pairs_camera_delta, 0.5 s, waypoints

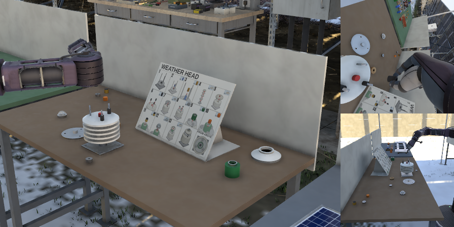R -282 -119 1761, 49 64 60, -56 -30 77, 3, tips 12 28 105, 13 49 106, 5 37 54, -8 36 48, -18 34 44. Base. Camera 791, -1 -93 -36

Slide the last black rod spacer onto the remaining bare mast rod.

position x=-30 y=+64 z=+32 rotation rx=+0.4 ry=+3.2 rz=+1.4 grip=-3 thumb thumb_x=+2 thumb_y=+10 thumb_z=-3 index index_x=+1 index_y=-9 index_z=-3 middle middle_x=+0 middle_y=+0 middle_z=+0 ring ring_x=+0 ring_y=+0 ring_z=+0 little little_x=+0 little_y=+0 little_z=+0 | base forward=+0 left=+0 turn_left=+0.0
